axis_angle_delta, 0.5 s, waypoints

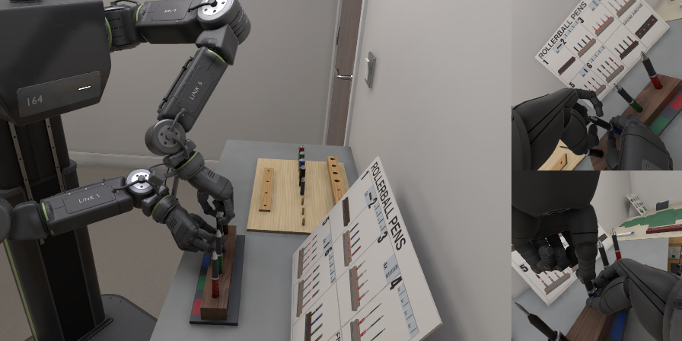R 506 69 73, 58 62 -53, 73 -69 0, 7, tips 12 28 105, 20 47 106, 4 48 105, -8 36 47, -18 35 43. L 502 69 119, 3 5 -100, -91 -41 -4, 0, tips 5 -34 90, 24 -49 92, 5 -36 60, -8 -33 55, -18 -33 49. Base. Camera 977 -480 616, -51 73 -46, 81 58 2

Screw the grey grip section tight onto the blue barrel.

right position: -0.1 -0.1 0.0; gripper: 0.0; thumb: 0.0 1.9 -0.7; index: -0.2 -1.2 -0.5; middle: 0.1 -1.0 -0.4; ring: 0.0 0.0 0.0; little: 0.0 0.0 0.0
left position: 0.0 0.0 0.0; gripper: 0.5; thumb: 1.0 0.5 -0.1; index: -1.0 -0.4 -0.1; middle: 0.0 0.0 0.0; ring: 0.0 0.0 0.0; little: 0.0 0.0 0.0
base: 0.0 0.0 0.0
